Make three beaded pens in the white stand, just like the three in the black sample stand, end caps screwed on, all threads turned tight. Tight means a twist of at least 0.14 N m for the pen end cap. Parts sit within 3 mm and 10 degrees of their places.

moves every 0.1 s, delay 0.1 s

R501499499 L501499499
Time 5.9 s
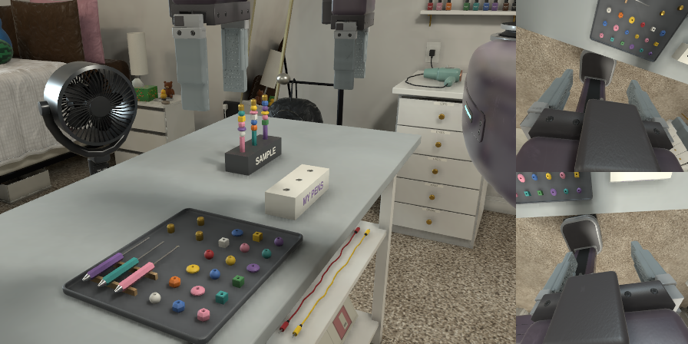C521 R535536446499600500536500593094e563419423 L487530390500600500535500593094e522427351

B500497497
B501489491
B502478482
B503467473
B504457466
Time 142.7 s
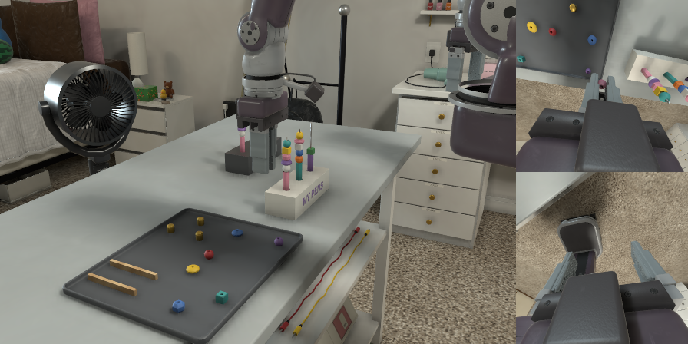C521 R615555527500600501573500569094e632440492 L502571457499600500547501588015e532455435

L519472536
L520480540
L521489544
L522496546
L523499545
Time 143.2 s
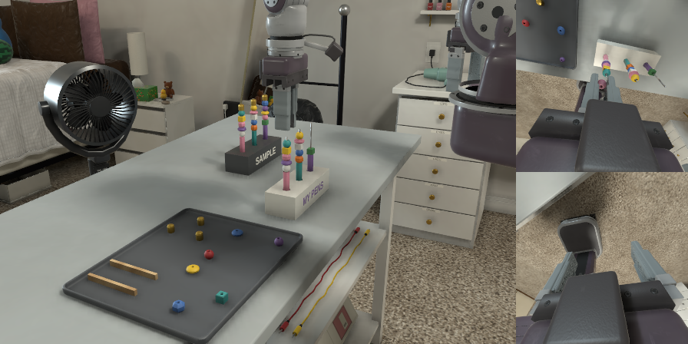C521 R615555527500600501573500569094e632440492 L514562480500600499547501588015e542453444

L523500545
L522500543
L519500538
L514500527
L509500518
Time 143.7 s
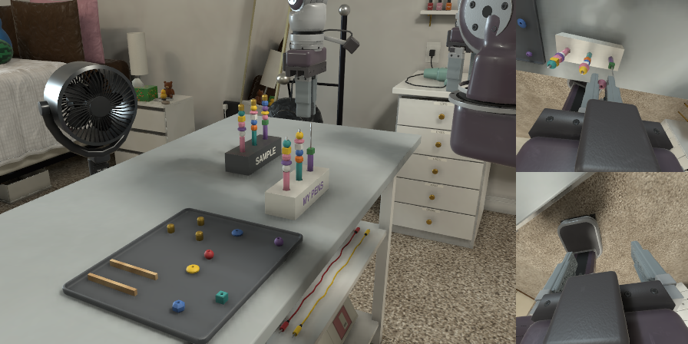C521 R615555527500600501573500569094e632440492 L524562501500600499547501588015e548458455

L504500509
hold
hold
hold
L501501499
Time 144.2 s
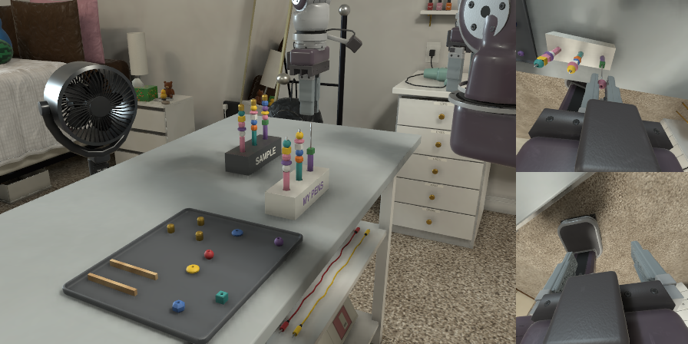C521 R615555527500600501573500569094e632440492 L525562503500600500547500588015e549459456

L502503498
L502504498
L502504498
L502504498
L502504498
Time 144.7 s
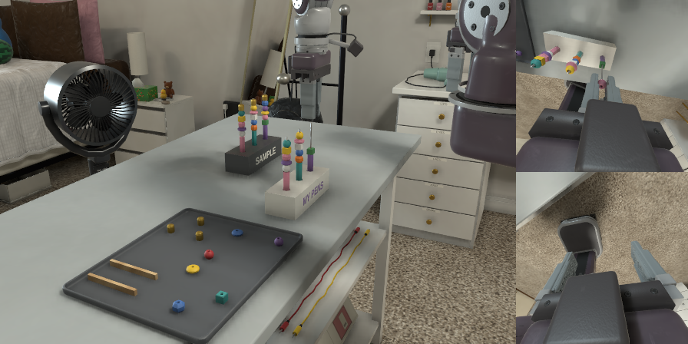C521 R615555527500600501573500569094e632440492 L526565503500600500547500588015e549460457

L501504499
L501504499
L501504499
L500504499
L500503499
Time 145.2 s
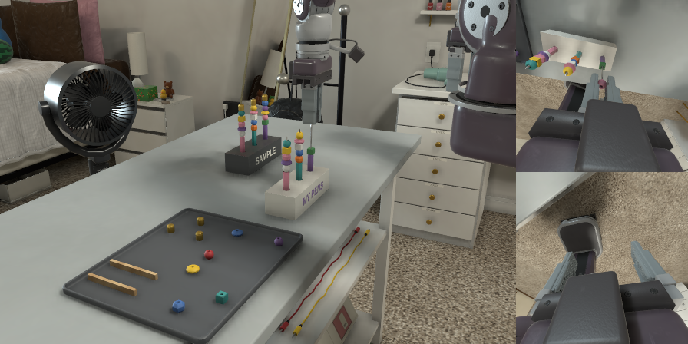C521 R615555527500600501573500569094e632440492 L527568503500600500547500588015e548462458

hold
hold
hold
L500507499
L500516499
L500522499
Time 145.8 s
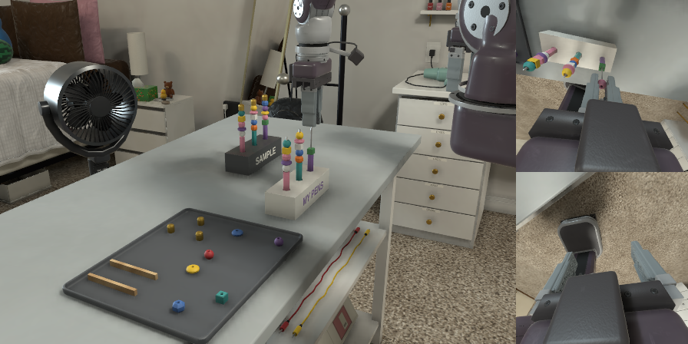C521 R615555527500600501573500569094e632440492 L527571503500600500547500588015e548465459

L500522499
L500518499
L500512499500501501509
L500506499
hold
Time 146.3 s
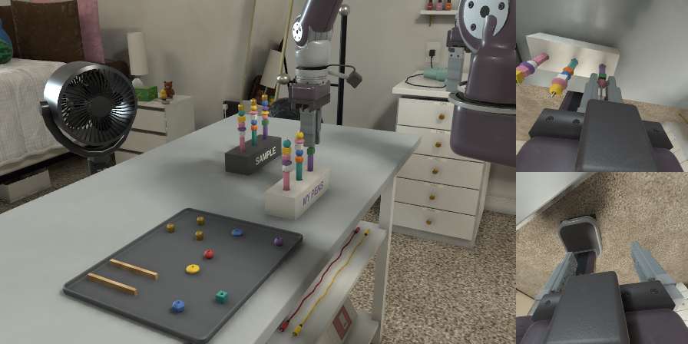C521 R615555527500600501573500569094e632440492 L526581503500600499548501588024e546470462

hold
L500497498
L500487498
L500474499
L500461499
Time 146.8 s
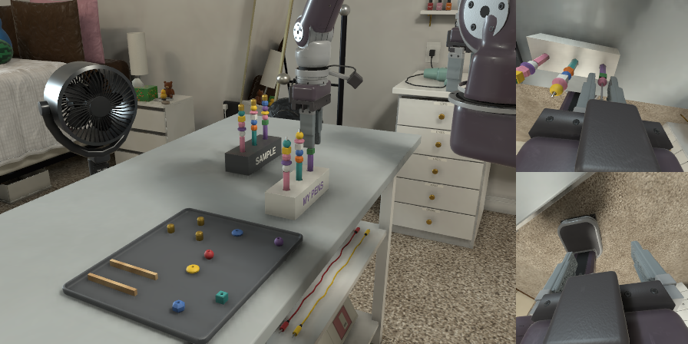C521 R615555527500600500573500569094e632440492 L526577503500600500548501588024e547466460

L498456495500500500507
L488468479
L477485463
L471496455
L470499453
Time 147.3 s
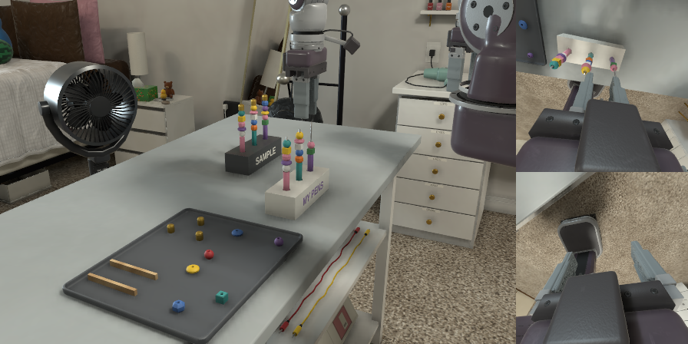C521 R615555527499600500573500569094e632440492 L519562492499600500548500588031e545455448

L471500454
L471502453
L472506454
L473512456
L473519457500499500500
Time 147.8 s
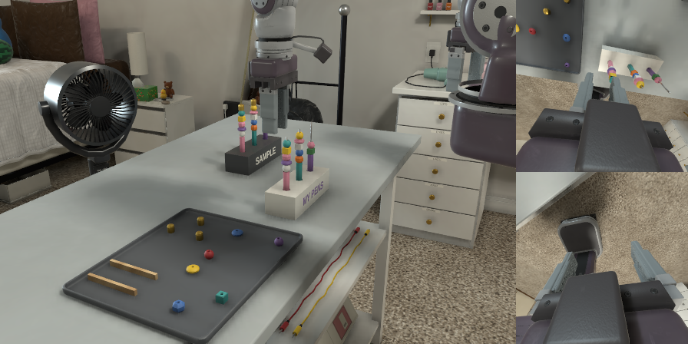C521 R615555527499600500573500569094e632440492 L503564468500600500548500588031e535453436

L474524458
L475527460
L476529461
L476530461
L476530461
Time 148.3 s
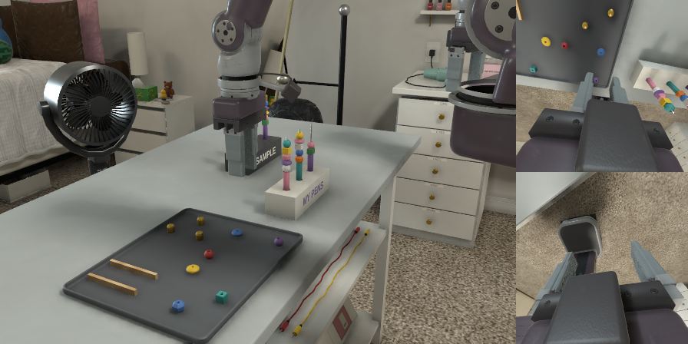C521 R615555527499600501573500569094e632440492 L489578446501600501547499588031e520463428

L476529461
L476529462
L477528464
L480525467
L485519474
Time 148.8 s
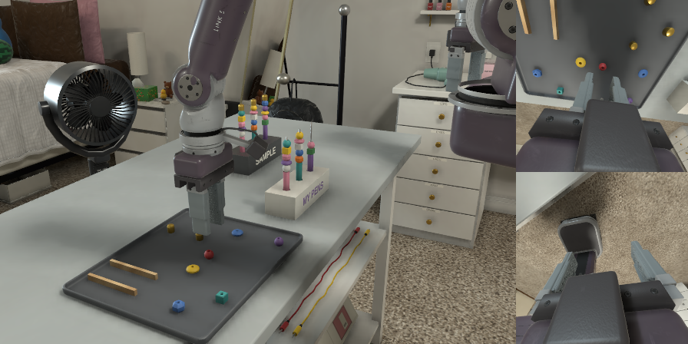C521 R614555527500600501573500569094e632440492 L475594426501600501547499588031e508478417

L490512483
L495505492
L499501497
hold
hold
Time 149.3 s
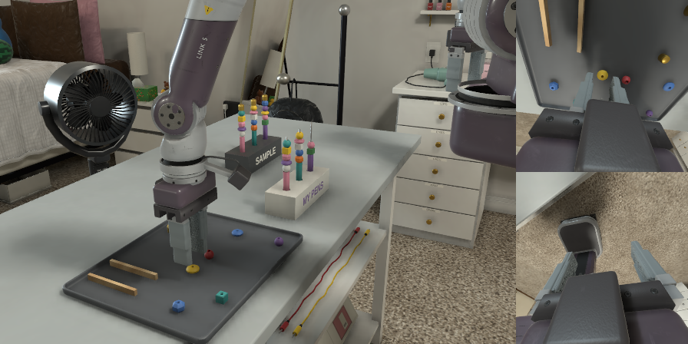C521 R614555527500600501573500569094e632440492 L471599420500600500547500588031e506481414

hold
hold
hold
L502499501
hold
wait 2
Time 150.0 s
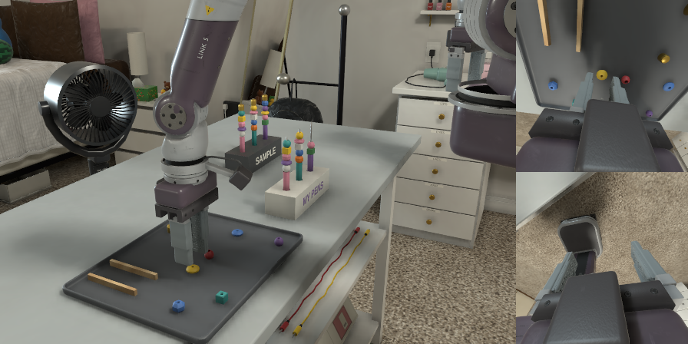C521 R614555527500600501573500569094e632440492 L471599420500600500547500588031e506481414

L500506499
L500514499
L500514500
L501509500
L501504500
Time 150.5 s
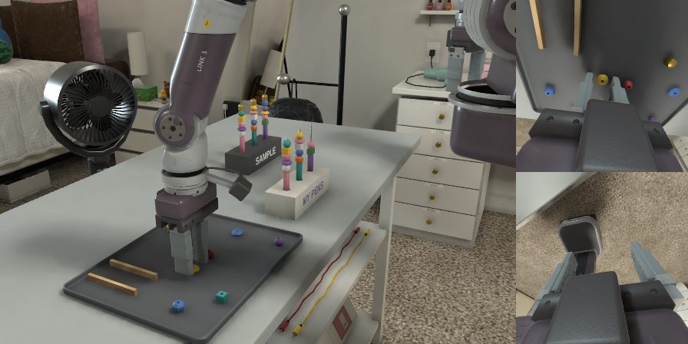C521 R614555527500600501573500569094e632440492 L471604420500600500547500588031e504486414

hold
hold
L501498500500500500486
hold
hold
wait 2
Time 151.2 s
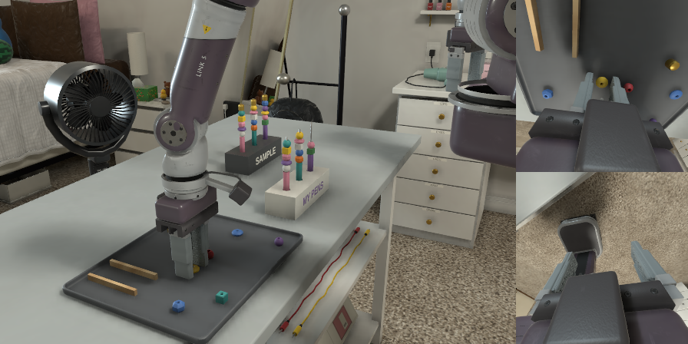C521 R614555527500600501573500569094e632440492 L471605420500600500547500588031e504486414

hold
L501497500
L502488501
L504477505
L511470516
